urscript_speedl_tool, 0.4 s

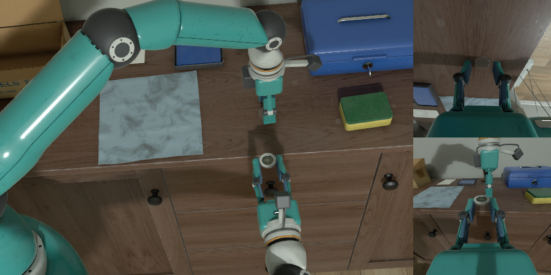R 28 1015 581, -11 0 99, 99 0 11, 30. L 35 1055 746, 0 100 0, 11 0 -99, 45. Camera 1080, -7 84 54, 100 9 0

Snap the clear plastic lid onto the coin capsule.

speedl(in_tool([0.000, 0.000, 0.000, 0.00, 0.00, 0.00]), a=5) # right
rq_move(199) # right
speedl(in_tool([-0.001, 0.000, 0.024, 0.00, 0.00, 0.00]), a=5) # left
rq_move(135) # left
